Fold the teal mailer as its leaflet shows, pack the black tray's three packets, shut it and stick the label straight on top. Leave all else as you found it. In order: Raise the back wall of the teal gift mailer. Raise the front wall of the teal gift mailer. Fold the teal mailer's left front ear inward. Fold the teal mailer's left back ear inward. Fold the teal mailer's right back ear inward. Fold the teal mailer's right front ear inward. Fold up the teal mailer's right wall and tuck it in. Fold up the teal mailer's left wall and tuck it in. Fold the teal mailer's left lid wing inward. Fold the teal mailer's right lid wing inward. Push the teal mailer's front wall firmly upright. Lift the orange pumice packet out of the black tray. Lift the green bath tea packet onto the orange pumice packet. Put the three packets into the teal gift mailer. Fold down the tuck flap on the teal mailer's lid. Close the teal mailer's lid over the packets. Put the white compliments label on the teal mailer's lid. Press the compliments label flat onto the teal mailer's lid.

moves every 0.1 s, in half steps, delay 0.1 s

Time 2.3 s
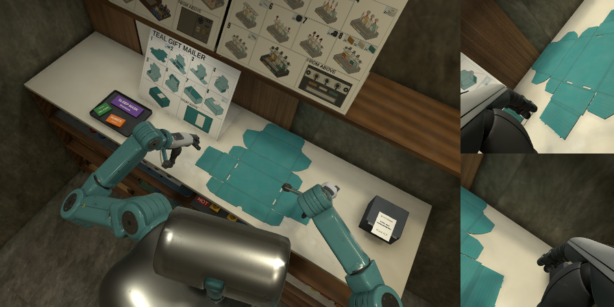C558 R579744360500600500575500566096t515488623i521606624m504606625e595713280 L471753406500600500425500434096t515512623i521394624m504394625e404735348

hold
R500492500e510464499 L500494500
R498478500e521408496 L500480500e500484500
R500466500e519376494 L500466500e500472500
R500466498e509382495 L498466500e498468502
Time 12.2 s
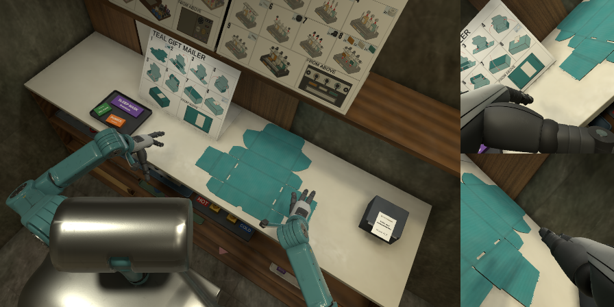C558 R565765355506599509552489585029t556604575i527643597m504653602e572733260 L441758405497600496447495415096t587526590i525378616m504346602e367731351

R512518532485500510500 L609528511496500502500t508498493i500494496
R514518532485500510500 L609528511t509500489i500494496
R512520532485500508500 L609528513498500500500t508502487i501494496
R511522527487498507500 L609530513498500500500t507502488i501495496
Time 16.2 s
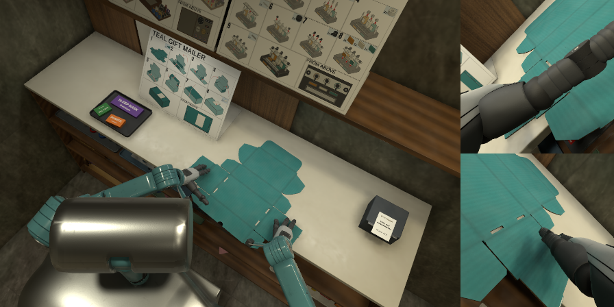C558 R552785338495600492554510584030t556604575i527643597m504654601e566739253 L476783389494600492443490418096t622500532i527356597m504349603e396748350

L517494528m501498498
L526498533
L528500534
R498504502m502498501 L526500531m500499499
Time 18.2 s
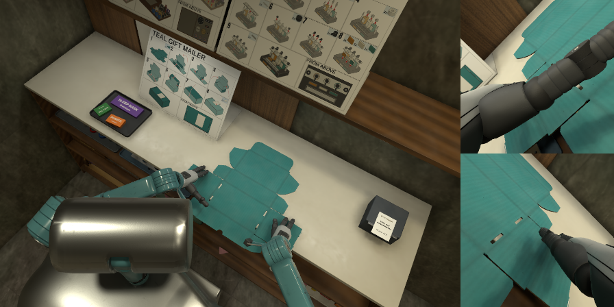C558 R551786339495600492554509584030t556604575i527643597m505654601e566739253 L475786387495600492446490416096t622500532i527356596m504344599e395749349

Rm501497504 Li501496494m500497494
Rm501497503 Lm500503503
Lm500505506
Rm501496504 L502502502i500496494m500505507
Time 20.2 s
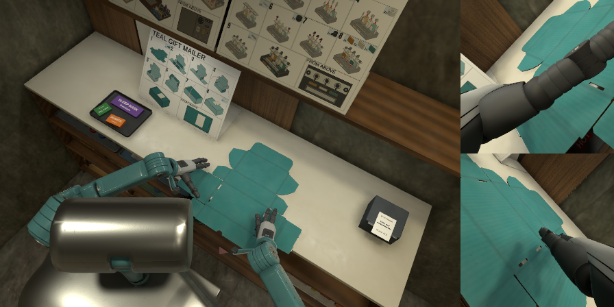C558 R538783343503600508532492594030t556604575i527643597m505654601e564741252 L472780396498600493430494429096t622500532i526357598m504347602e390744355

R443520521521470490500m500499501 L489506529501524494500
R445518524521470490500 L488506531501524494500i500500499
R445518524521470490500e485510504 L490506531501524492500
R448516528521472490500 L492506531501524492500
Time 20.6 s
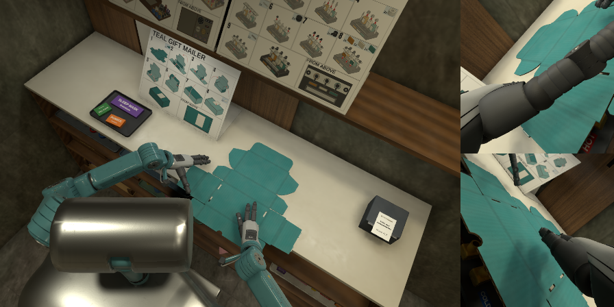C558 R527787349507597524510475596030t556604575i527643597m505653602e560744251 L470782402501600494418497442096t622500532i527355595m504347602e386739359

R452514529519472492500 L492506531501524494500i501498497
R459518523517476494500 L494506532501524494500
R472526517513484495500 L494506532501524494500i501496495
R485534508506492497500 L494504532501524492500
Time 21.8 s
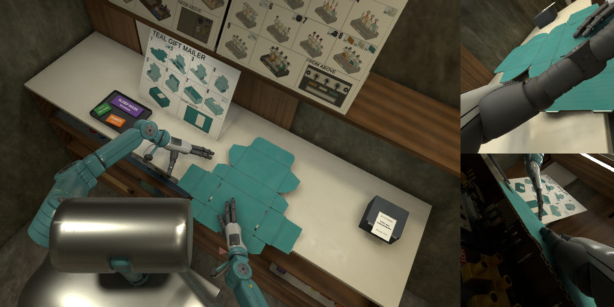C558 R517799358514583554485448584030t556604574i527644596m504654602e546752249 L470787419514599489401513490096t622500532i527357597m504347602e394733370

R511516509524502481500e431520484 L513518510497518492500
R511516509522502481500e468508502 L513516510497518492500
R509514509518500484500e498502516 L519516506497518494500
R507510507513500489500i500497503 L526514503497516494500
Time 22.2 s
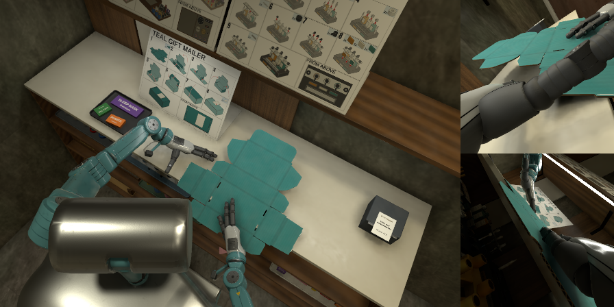C558 R519800360525569568477436573030t555605574i527645595m504654601e534755245 L473790421518597485402519503096t622500532i527357597m504347602e404733373

R505508505507500493500 L537510494498514496500
L548506486498512498500
Rt501498502m500498502 L557502481500510500500
L561502477500510500500
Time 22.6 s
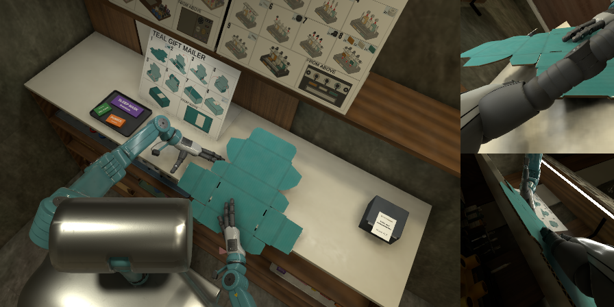C558 R519801361526564572475433569030t555605574i526645595m504654601e536755248 L482792419519596481403522513096t622500532i527357597m504347602e416730376

Ri501497504m501498502 L563502477500510500500
Ri501496504 L563502477500510500500
L546502483500508502500
Rt502498502i501496504m501498502 L521500492
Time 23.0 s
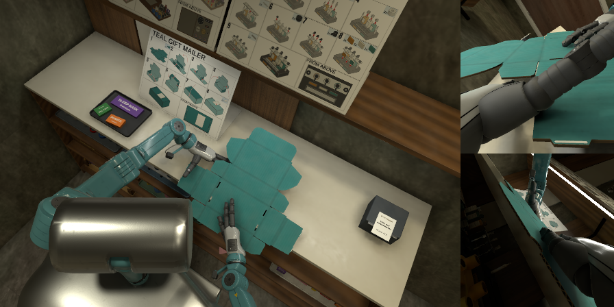C558 R519800361526564572475433569030t555604574i526644596m504654601e536755248 L494792414518596480405522520096t622500532i527357597m504347602e426729376

hold
Ri501496505m501498503
Rt502498502
R504506500496502500500
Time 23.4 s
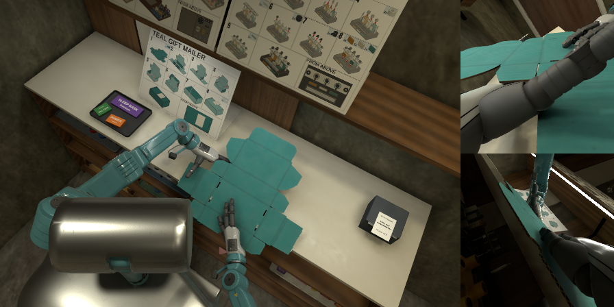C558 R519800361526564572475433569030t555604574i526644596m504654602e536755248 L495792413517596480405521521096t622500532i527357597m504347602e429728376

R500506496488502503500t503498502i501496505
R499506492479502508500i501496505m501499501
R499504490477500511500
R499502492477500511500t501499502i501496504
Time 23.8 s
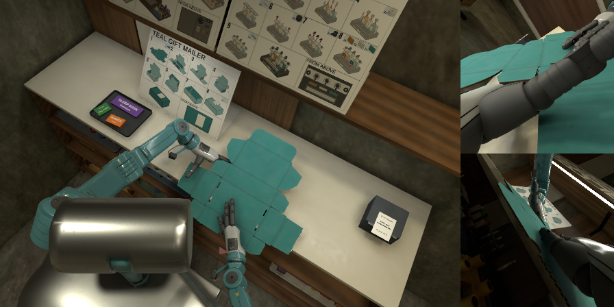C558 R519800360523571566478437575031t556603575i527644596m505654601e532756245 L495792413517596480405521521096t622500532i527357597m504347602e429728376

R497502492477500511500i501497504
R497504490475502511500t499500500i500497503m500498502
R495502487470502515500i500496504 L502500500i499499500
R493500487466500518500t499500500i500492508m500497504
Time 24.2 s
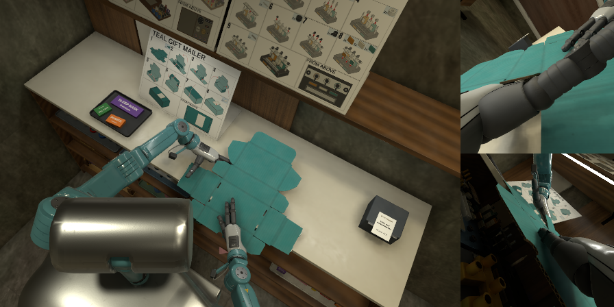C558 R517799358516581556484446583032t556603576i527644596m505655600e537755245 L495792413517596480404521521096t622500532i527357597m504347602e429728376

R496500485461500520500t500501499i500492508
R496502483459500519500i501496503m500496504 Li501500500
R498508484460500517500i501496502m500498503 Li503498497
R498516484462500516500 Li504496495
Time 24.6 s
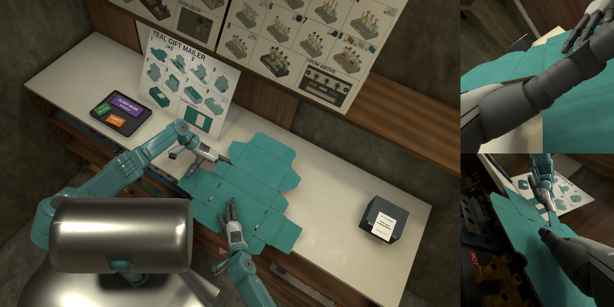C558 R515796355502592538490462592031t556603575i526643598m504656599e551749251 L495793413517596480404521520096t622500532i525357598m504347602e429728376

R500520486468500512500i500493506m501494507 Li505496495
R501520488473500509500i501494505 Li504497495
R501522490477500503500i501495504m500491512 L502494500498502498500i504497495
Ri500495505m500490512 L502488498496502500500i503496495m501500500
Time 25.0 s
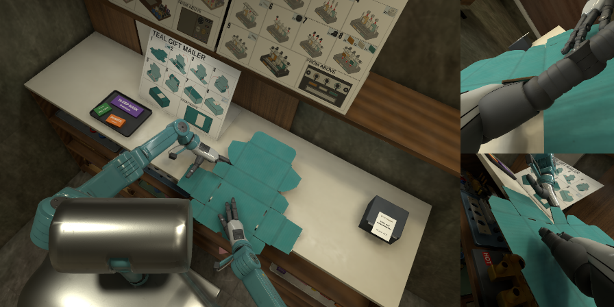C558 R514796353494596528492471596033t556604575i528645594m505659594e556746254 L495793413517596479404521520096t622500532i528355596m504347602e429728376

Rm499489513 L501476490490502499500i502496495
Ri499493507m500488514 L502466484484502500500i500496494m500499500
Ri499493507m500487515 L499462476481504504500i499496494
Ri499494507m500486515 L494460469483504506500i499496494
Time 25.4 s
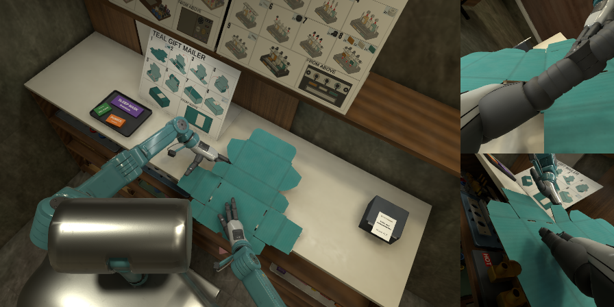C558 R514795353494595529492470595033t556604575i527643595m505660593e557746254 L495788411515595471404521519096t622500532i527356596m505346602e429727377

Ri499494507 L490462467497508508500i501496494
Ri499495507 L494462467513516510500i506496495
Ri499493508m500483519 L500470470525522509500i512496495e456506501
R506530497476502499500i499494507m500481521 L503478476531524508500e465500504
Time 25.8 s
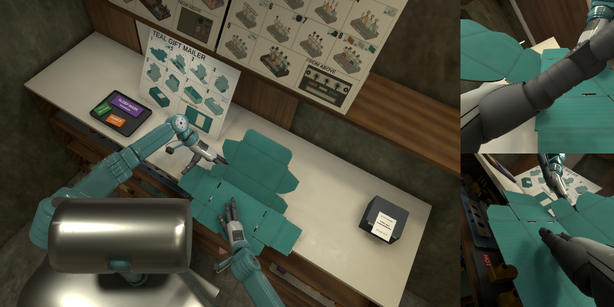C558 R514795352494595530491469595033t556604575i527643596m505661590e556746253 L492781405507596472404514525096t622500532i521356596m504346602e421730376

Ri499493508m499480522 L508484483534524506500i512497495
Rm499479522 L510482485534524506500i511498495
R504528496m499479521 L509484491534526506500i507499497
Ri497494507m499480518 L511486493533526508500i504500499
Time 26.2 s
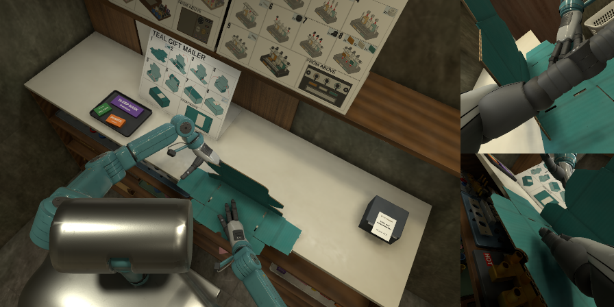C558 R514796353493596528491471595030t556604575i528643597m505655599e557746254 L493777403500600494408502540096t622500532i531353592m504346602e416729377

L513486491531528508500i500504505
Rm500481517 L513488489531530508500i498507509
L514492488531528508500i498510512
Ri498495506m500481518 L512498483529526509500i502511511
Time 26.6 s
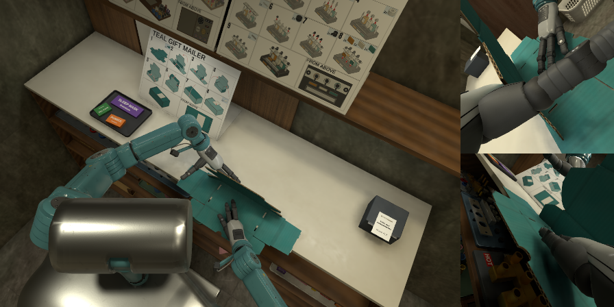C558 R514795353493596528491471595030t556604575i527643597m504654600e557746254 L496773404497599516417488554096t622500532i523356596m504346602e417727379

R505530495 L502510482521520509500i508509509
Ri498494507m501479519 L490526479511514507500t501498497i511504503
R504532496i497491509m501481518 L481540476i511499499
Ri498495505m500481518 L476540479t500499498i512494492
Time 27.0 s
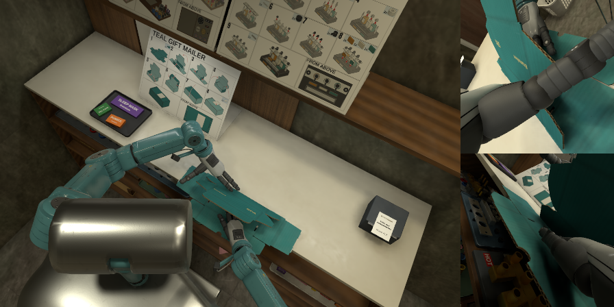C558 R514795353493596529491471595030t556604575i527643598m505654601e557746254 L496774400497596528423480560096t622498531i524362602m504346602e416727378

R504532496i498491508m500481518 L480536482t500502501i512491489
Ri498496504 L486532482i512491488
R504534496 Li512493492
R504536498i498497503 Li512496496
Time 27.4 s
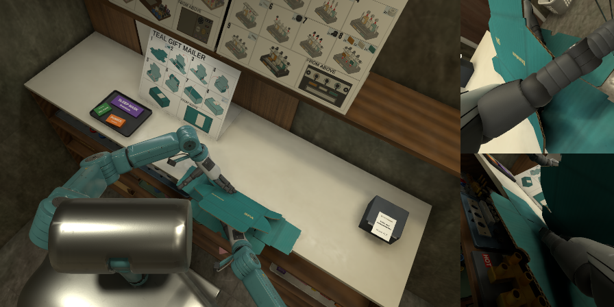C558 R514795353494595530492470595029t556604575i526642598m504653602e557746254 L493777399498596527421481558096t623493534i517353591m504346602e412730377

Rm500482517 Li511501503
L497516488i511506508m502498497
Ri499496503m500482517 Li511506509m503496494
Rm500483516 Lt499506497i511506509m504496494
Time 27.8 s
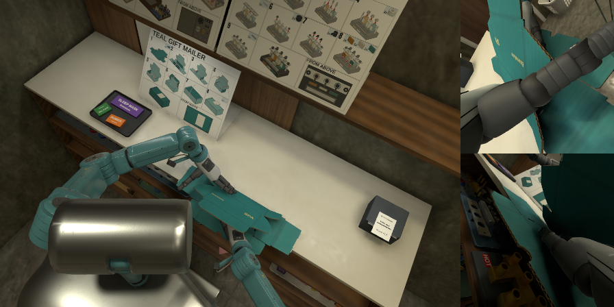C558 R514796353494595530492469595030t556604575i526643597m504655601e556747254 L493777399498596527421482558096t623494535i516353592m503346601e412730377

Li510508510m503500500
Ri498495505 L498512496i511504506m501503504
R504528496m500482517 L507498507i511501503
R505526495 L516486518
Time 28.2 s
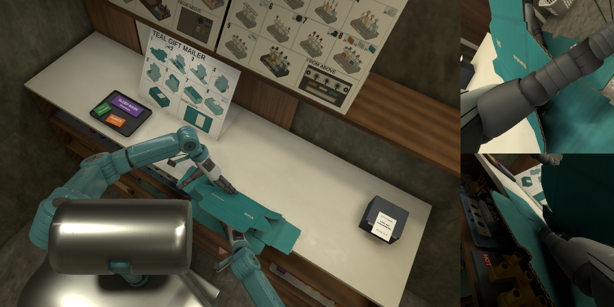C558 R514796353494595530492469595030t556604575i527643596m505655601e556747254 L494777398498596527421482559096t622497533i516356595m504344599e412730377

R505524495i499496505m500481517 L518480522503504508500i512497496
R505522495 L512484520496498504500i512497495
R505522495i499495505 L500496516486490498500i512497495
R504522496i499496505m499480517 L490508513476482495500i511497495
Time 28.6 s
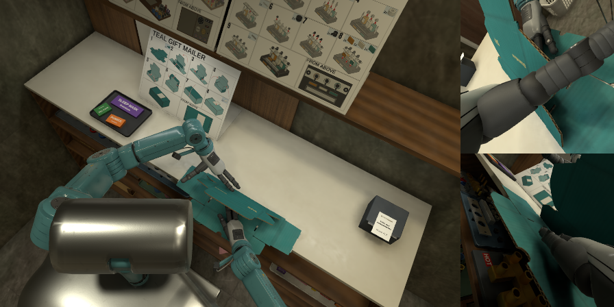C558 R514795353494596529492471595029t556604575i527642598m505654602e557746254 L496773402495597524421481559096t622497533i528356596m504346601e417727379

R502520496i499498503 L485516508472478495500i507497494
R502520496 L485518506471478492500i500496494
R502520496m499482515 L487518507471478492500i492497496
R504518498 L489516507471480492500i488502503
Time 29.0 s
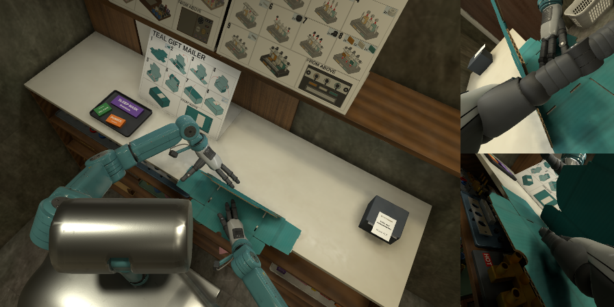C558 R514794353494596528492472596028t556604575i527641599m505652603e557746255 L494776403498600504412496547096t622497533i533351589m504346601e416728378

R502518498i499498502 L491516507470480494500i488506508
R502516498 L493518509468480494500i489510512
R502514498m499485513 L497518512469482492500i499505507
R502512500i499500500 L498520514471482492500i505501502
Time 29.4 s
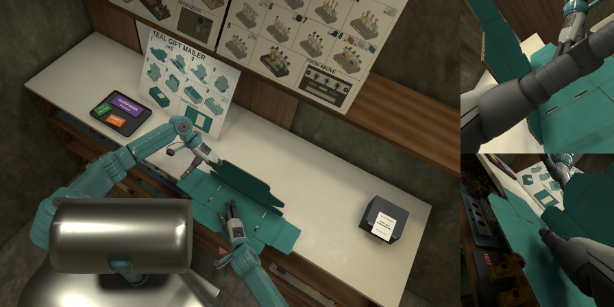C558 R514794354494596527492473596026t556604575i526640601m505650605e557746256 L492779403503598481406509533096t622497533i519358598m504346601e416730377

R502508502m499487512e509490525 L502522518473482493500i508498498
R502504504i501503496m498488511 L502520520477486493500
R501502506i501503496m499490509 L496514520484490496500
R501498506 L480508520492490501500
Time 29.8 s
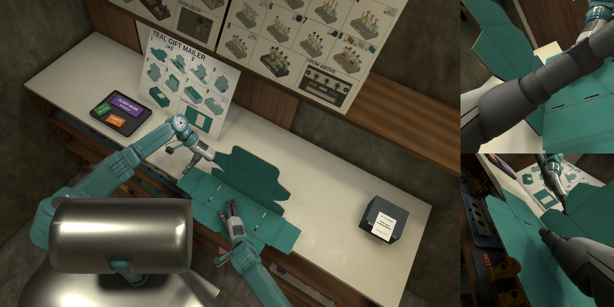C558 R514792354494597525492475596025t556604575i526641599m505647609e558745258 L492782406511593464404519520096t622497533i526357597m504346601e422729377

R499490506m498493506 L463500524498490504500
R500484504m498496503 L442496529499490506500
R500478502 L427492540499488508500
R502474500496498500500m499500499 L423490537499488508500
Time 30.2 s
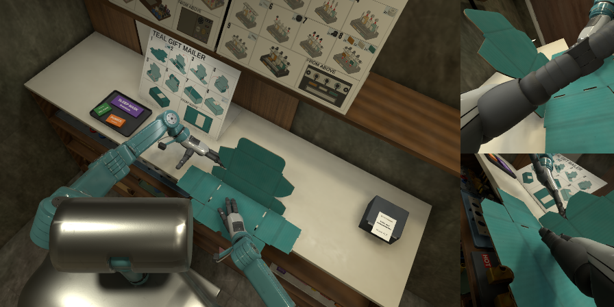C558 R514789355494597522492478597023t556604575i526643597m503641614e559744260 L483782412511592463402517512096t622497533i526356597m504346601e419728378

R504476502498494498500m501507494 L437492525502490504500
R507480507497486494500m501511490 L453494506504492496500
R511480513497476490500m501511490 L468496482512494487500
R512478520497468488500 L476496461517496478500e409532455
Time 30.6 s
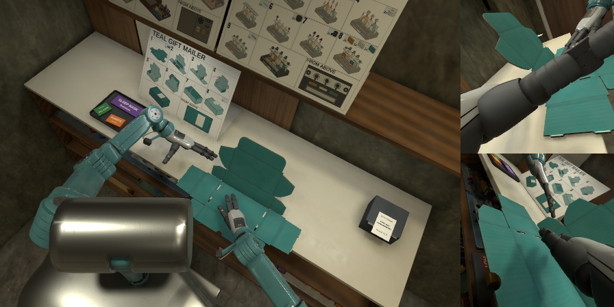C558 R515784356496598520484480597027t556604575i526643597m504649606e562741263 L471780416514593466402517505096t622497533i526356597m504346601e408728377

R512476522498466486500 L480494449521498472500
R514474522500464486500 L482494446522498470500
R514476520500464486500 L485494442522498468500
R514474520498464486500 L489496438522498468500
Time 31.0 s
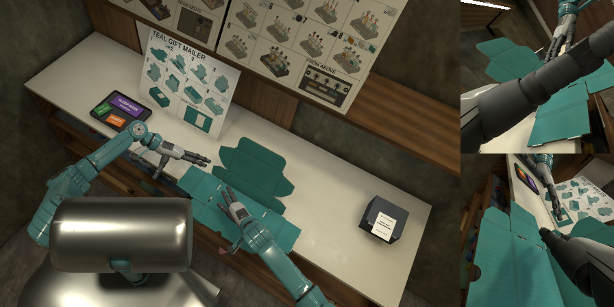C558 R518779361501598519459484590029t556604575i526643597m504653602e570732271 L468779406532593480406534507096t622497533i526356597m504346601e389735366

R514474520498466486500 L495500427520496470500
R514476522498466486500 L504508416513494471500
R514476520498466486500 L518518403507494477500
R514474522498464486500 L528526399502494482500
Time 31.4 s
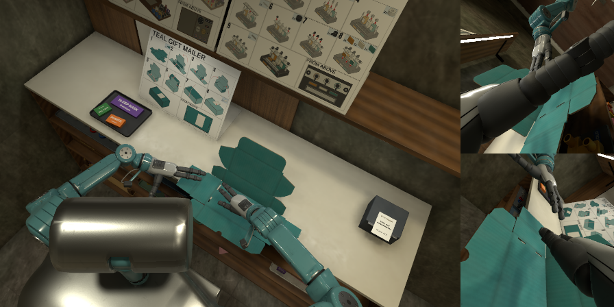C558 R521774365508598518436491576029t556604575i526643597m504653602e575722279 L468779390552585494415552510096t622498533i526356597m504346601e377740349

R514474522498464486500e509450539 L532530397500494486500
R512478520499468488500e506456533 L534530397498494486500
R509482513499474490500 L534530397498494486500
R507488509499482494500 L528524413499494488500
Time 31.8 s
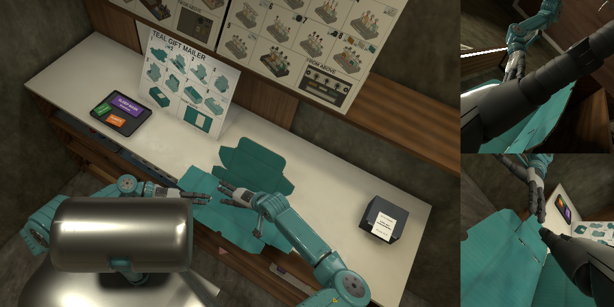C558 R524769369512597520419498559029t556604575i526643597m504653602e577712287 L475785369561579496421561506096t622498533i526356597m504346601e376746331

L516514450
hold
hold
hold
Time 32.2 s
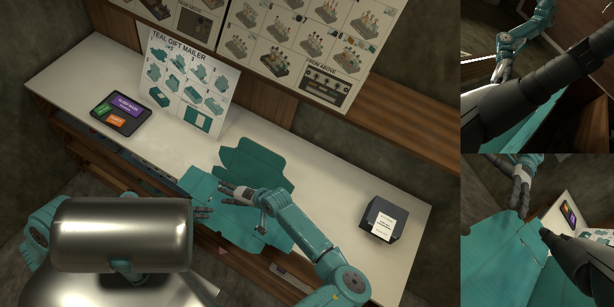C558 R525768370513597520416500554029t556604575i526643597m504653602e577710289 L478787360564577498424564504096t622498533i526356597m504346601e377748321

hold
Lt501493503
Lt498467517
Lt481434531
Lt451416536
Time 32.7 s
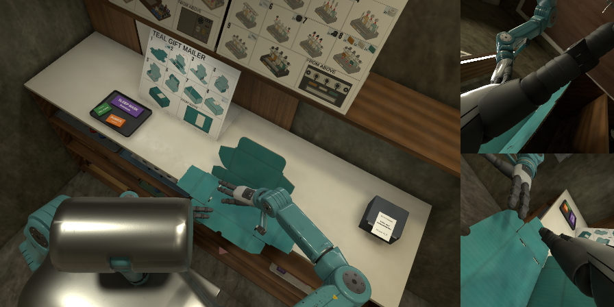C558 R525768370513597520416500554029t556604575i526643597m504653602e577710289 L478787360564577497423564504096t623481541i526356597m504346601e377748321

Lt437428527
Lt449457514
hold
Lt487495502i501503503m500505506
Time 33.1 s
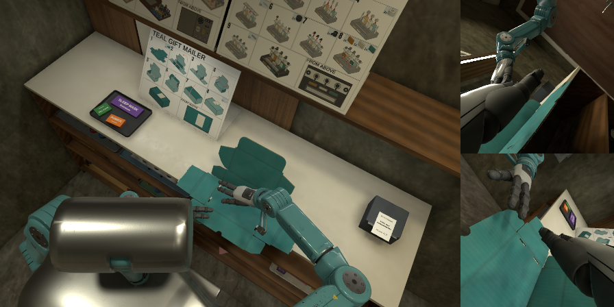C558 R525768370513597520416500554029t556604575i526643597m504653602e577710289 L478787360564577497423564504035t565401574i526356597m504346601e377748321

Lt494505509i502509509m500538524
Lt490512515i502521518m501592514
Lt483519517i502526519m501607469
Lt477519512m501574440
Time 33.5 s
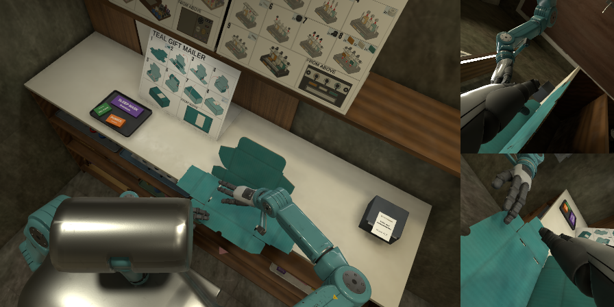C558 R525768370513597520416500554029t556604575i526643597m504653602e577710289 L478787360564577497423564504001t553406586i528370610m505410626e377748321

Lt483513506m500527447
Lt491506502i500508504
Lt498503500m500500493
Lt500502501
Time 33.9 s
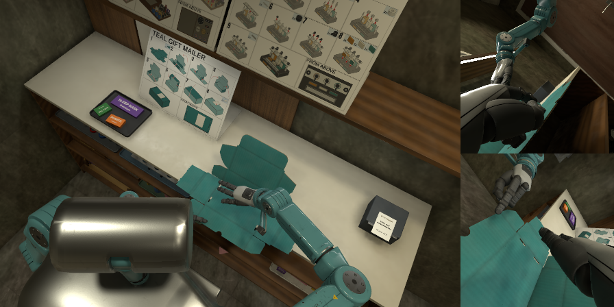C558 R525768370513597520416500554029t556604575i526643597m504653602e577710289 L478787360564577497423564504000t533421595i529387620m505460566e377748321

Lt500501500
Rt505497502i499498503m500497503 Lt500501500
Rt521476515i496489512m499474518
Rt519446533i492477520m500421518
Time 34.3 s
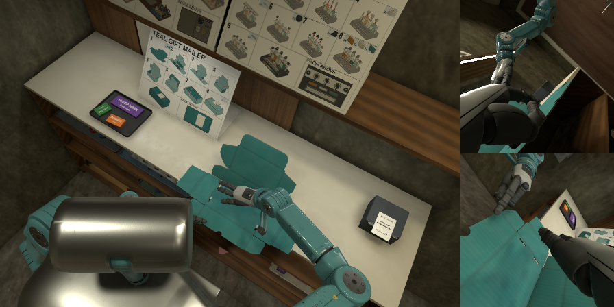C558 R525768370513597520416500554030t558602575i526642598m504652604e577710289 L478787360564577497423564504000t533422594i529390621m505460564e377748321

Rt493419546i490467523m502398481
Rt449407537i493476515m503421457
Rt446431520i497483508m503464457
Rt458464504
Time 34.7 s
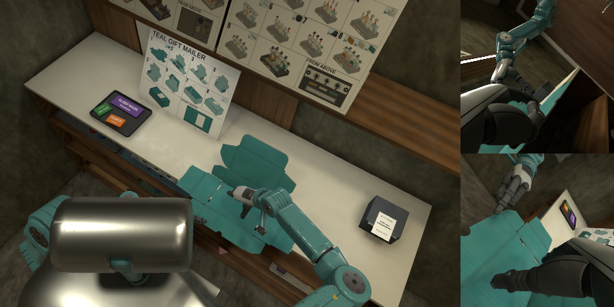C558 R525768370513597520416500554049t547515625i516611622m506547588e577710289 L478787360564577497423564504000t533422594i529390621m505460564e377748321

Rt484483497m500498493
Rt491492498m500500495
Rt495495498m500500496
Rt496498499
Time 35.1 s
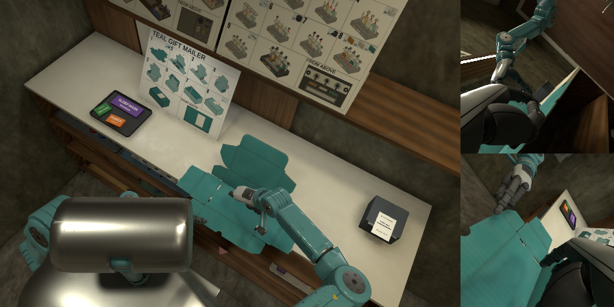C558 R525768370513597520416500554071t518489623i516606623m506544575e577710289 L478787360564577497423564504000t533422594i529390621m505460564e377748321

hold
hold
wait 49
R515522512502500498500t500507502i500492502 L502514486499500494500
R528544521504498496500t500513502i500488502 L505528472499500490500
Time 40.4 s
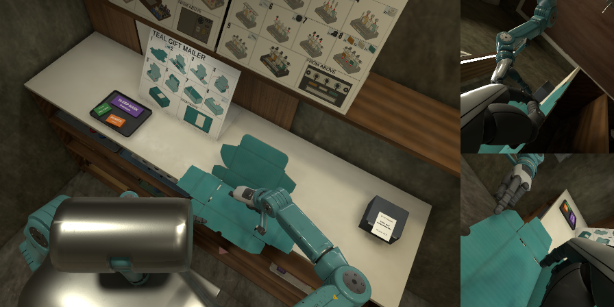C558 R525768370513597521416500554072t515488623i516606623m506544574e577710289 L478787360565576497424565504000t533422594i529390621m505460564e377748321

R530546522504498496500t500515501 L506532470499498490500
R520534516t499507500i499493500 L505528478499498492500
R511530509502500498500t499503499i499495500 L504526486499500494500
R506530503t500503500i500496500 L503526490
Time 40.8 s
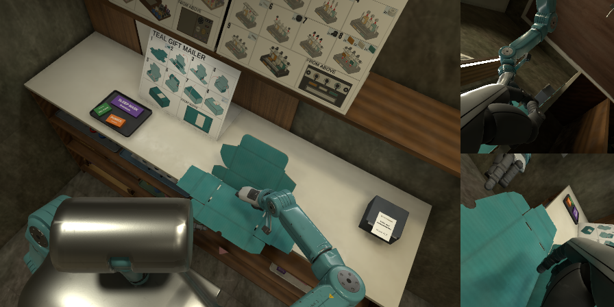C558 R530776374515596523416500554052t515502624i515593625m506544574e575713290 L480794354570571497429570503000t533422594i529390621m505460564e381751314

R502530500t500511501i500489501m500500498 L502524496
R500528500t500501500i500499500m499500500 L500522500
R500522500m500500501 L500518502
R502524498i500504500m500500501 L504516504500500500500
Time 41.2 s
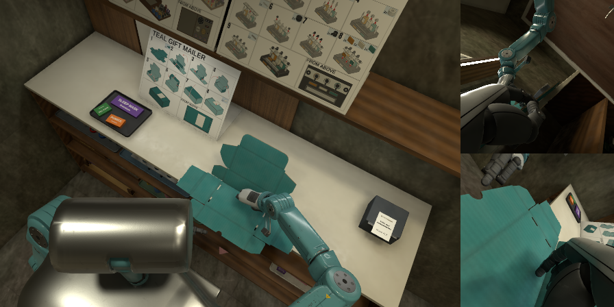C558 R530781375515596524416500554044t514506625i515586626m506544573e573716290 L480798353570571497429571503000t533422594i529390621m505460564e385752313

Rt501497500i500505500 L510510515
R504524498t502497500i501507500 L515504524
L518496532
Ri501508499 L520492533
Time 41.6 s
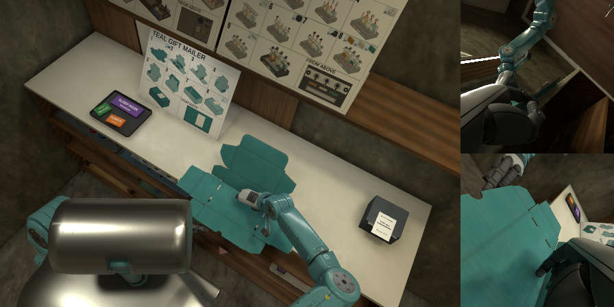C558 R530781375515596525416499554045t514504624i515586626m506544574e573716290 L482800357571571497429571503000t533422594i529390621m505460564e388753315

Rt502497500i501509499 L515484526e501502524
Rt503497500i501507499 L510476517e492498517
L509466511i498498499e485494510
Ri502503500 L509456509e483492510
